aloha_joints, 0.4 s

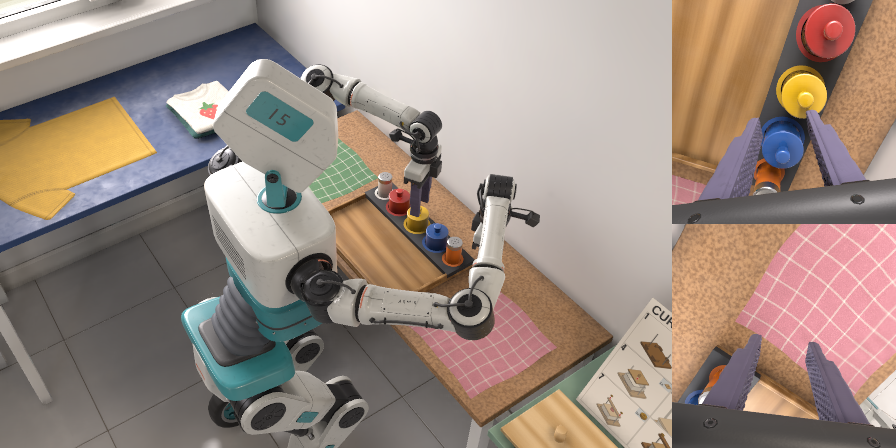R joints 103 51 -84 95 -80 105 -75, 469 -275 132, 0 0 -100, -86 -51 0, 49. L joints 119 6 -106 77 -59 85 7, 462 -11 131, 0 0 -100, 86 51 0, 49. Torso joints 215. Base. Camera -419 -1141 1512, 34 61 -71, 86 -51 -3
[2.073, 0.108, -1.849, 1.350, -1.034, 1.492, 0.116, 0.38, 1.799, 0.887, -1.469, 1.658, -1.393, 1.835, -1.304, 0.38, 0.215, 0.000, 0.000, 0.000]

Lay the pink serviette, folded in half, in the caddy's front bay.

[2.074, 0.107, -1.847, 1.351, -1.033, 1.493, 0.115, 0.38, 1.798, 0.890, -1.469, 1.657, -1.394, 1.836, -1.308, 0.39, 0.215, 0.000, 0.000, -0.065]
